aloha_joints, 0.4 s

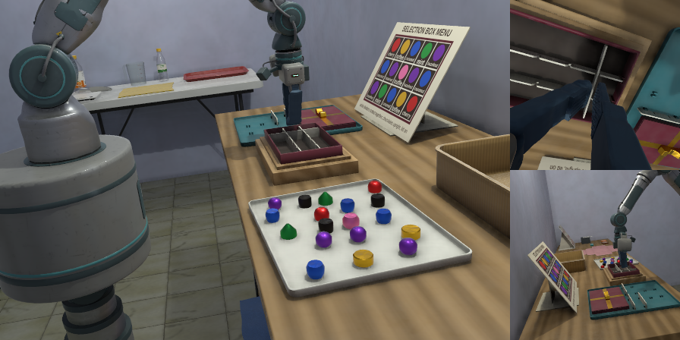R joints 9 35 104 4 41 7, 568 -76 85, 1 4 -100, 32 95 4, 7. Torso joints 157. Base. Camera -7 -1086 376, 39 86 -33, 89 -44 -11
[0.161, 0.613, 1.816, 0.069, 0.711, 0.114, 0.08, 0.157, 0.000, 0.000, 0.000]

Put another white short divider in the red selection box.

[0.058, 0.621, 1.763, 0.062, 0.759, -0.035, 0.09, 0.157, 0.000, 0.000, 0.000]
